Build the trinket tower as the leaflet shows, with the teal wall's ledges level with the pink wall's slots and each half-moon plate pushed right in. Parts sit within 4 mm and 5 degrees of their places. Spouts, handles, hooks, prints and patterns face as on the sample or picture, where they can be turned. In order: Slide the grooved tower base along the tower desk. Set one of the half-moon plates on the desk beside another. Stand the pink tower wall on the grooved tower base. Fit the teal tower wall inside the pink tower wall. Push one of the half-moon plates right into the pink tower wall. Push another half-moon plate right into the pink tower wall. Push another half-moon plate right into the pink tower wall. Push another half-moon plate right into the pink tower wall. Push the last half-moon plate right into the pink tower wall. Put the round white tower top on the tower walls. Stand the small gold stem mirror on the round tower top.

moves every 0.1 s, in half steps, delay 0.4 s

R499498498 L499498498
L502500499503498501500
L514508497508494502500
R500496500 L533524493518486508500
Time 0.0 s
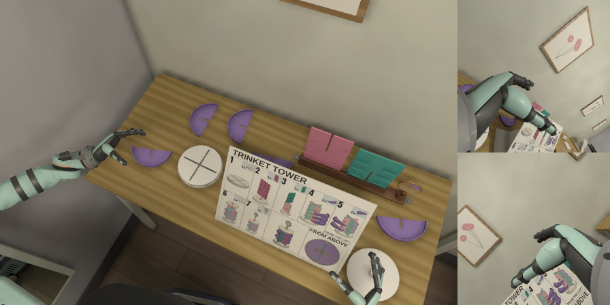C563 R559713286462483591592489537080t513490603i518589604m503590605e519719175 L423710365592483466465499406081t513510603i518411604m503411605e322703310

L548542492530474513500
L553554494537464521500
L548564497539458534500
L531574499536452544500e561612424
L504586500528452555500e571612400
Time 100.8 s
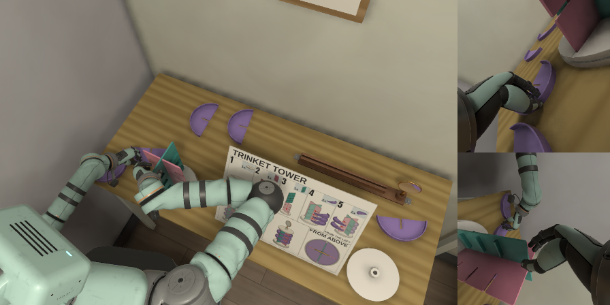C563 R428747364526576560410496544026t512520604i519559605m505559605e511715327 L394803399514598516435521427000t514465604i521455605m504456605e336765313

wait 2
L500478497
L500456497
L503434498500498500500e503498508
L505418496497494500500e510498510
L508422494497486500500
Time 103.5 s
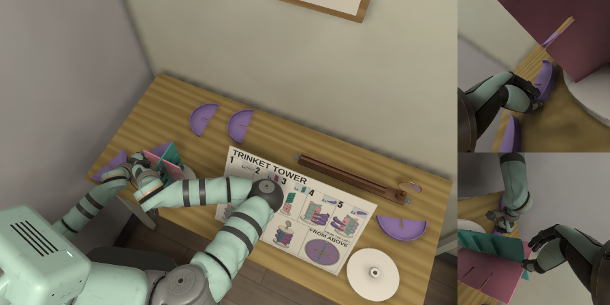C563 R428744366526576560410496544026t512520604i519559605m505559605e511714328 L402802395504598521477521405000t514465604i521455605m504455605e343768310

R453452498502500499500 L499476498t500506500i500494500m500494500
R446480488 L500460497t499512500i499489500m500489500
R446512481504500499500 L498448494i499491500
R450536480 L496440488m501493500
R461544484 L493438468
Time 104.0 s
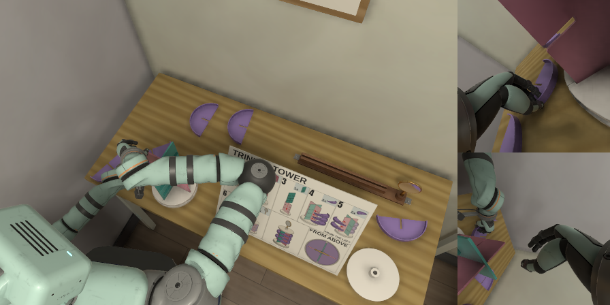C563 R422723371526577559411496545026t512520604i519559605m505559605e506698334 L402801395504598521477521405004t514468604i521451605m504452605e343768310

R476540488500498500500 L488442444
R488522491 L486454425e482510459
L486466411e477510450
R500498497 L489480401e481512432
L490490400e485512424
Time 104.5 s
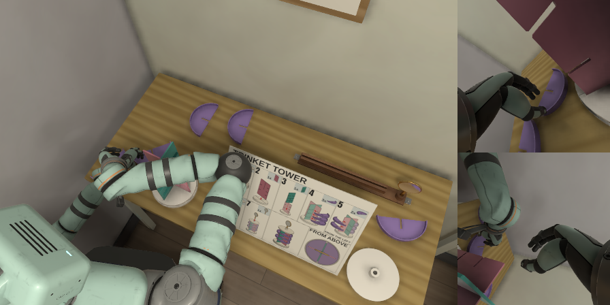C563 R409730368527575560411496545026t512520604i519559605m505559605e492700340 L400787390504598521477522405025t513479604i520442605m505441605e343768308

L492494419e488506437
L495498444e489504456
L499500468
hold
L500498497
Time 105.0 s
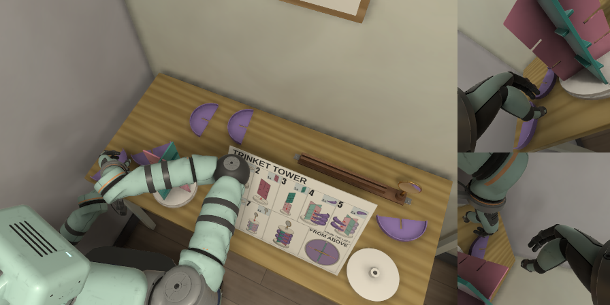C563 R408732367526575560410496544026t512520604i519559605m505559605e491703340 L397780366504598522477522405026t513480604i520441605m505441605e338772291

hold
hold
hold
hold
hold
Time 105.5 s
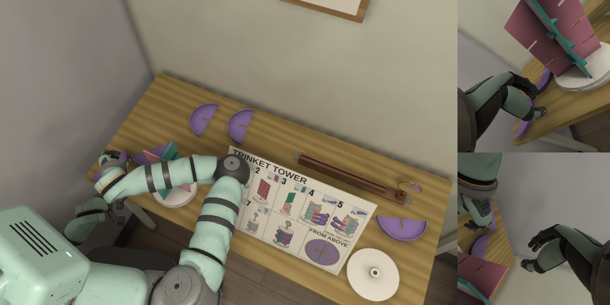C563 R408732367526575560410496544026t512520604i519559605m505559605e491703340 L396781360504598521477521405026t513480604i520441605m505441605e337772285

R502498499
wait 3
B498502505
B494507519
B488513534
B486516539
